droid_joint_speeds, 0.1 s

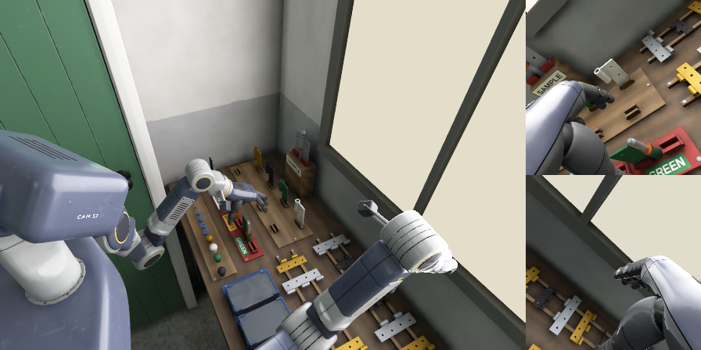R joints -10 68 15 87 -15 -115 -11, 582 -199 1170, 0 0 -100, 100 0 0, 96, tips 15 -12 123, 21 106 124, 4 106 125, -13 107 122, -28 104 102. L joints 54 30 -45 118 29 -96 1, 464 255 998, 5 -1 -100, -99 14 -5, 96, tips 15 12 123, 24 -106 124, 7 -106 125, -10 -40 66, -21 -39 59. Torso joints 620. Base. Camera 134 -327 1749, 42 63 -66, 83 -55 0

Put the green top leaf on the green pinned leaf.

[0.00, 0.00, 0.00, -0.01, 0.00, 0.01, 0.00, 0.00, 0.000, 0.000, 0.000, 0.000, 0.000, 0.000, 0.000, 0.000, 0.000, 0.000, 0.000, 0.000, 0.000, 0.000, 0.000, -0.11, 0.14, 0.01, -0.19, -0.04, 0.07, 0.01, 0.25, 0.000, -0.054, 0.002, 0.000, 0.049, 0.001, 0.000, 0.049, 0.000, 0.000, 0.000, 0.000, 0.000, 0.000, 0.000, 0.000, 0.000, 0.000, 0.00]
